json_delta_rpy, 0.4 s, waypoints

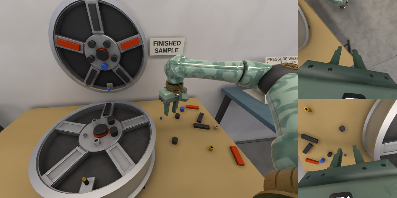R 480 -345 183, 0 1 -100, 9 100 1, 33. L 385 423 269, -1 0 -100, -28 96 0, 35. Base. Head -32 34. Camera 187 -47 527, 71 -44 -56, -52 -85 0

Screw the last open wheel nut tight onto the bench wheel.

{"right": {"position": {"x": -35.8, "y": -89.8, "z": -32.1}, "rotation": {"roll": -0.2, "pitch": 0.2, "yaw": 16.7}}, "left": {"position": {"x": 0.1, "y": 0.1, "z": -0.1}, "rotation": {"roll": 0.1, "pitch": 0.0, "yaw": 0.0}}}
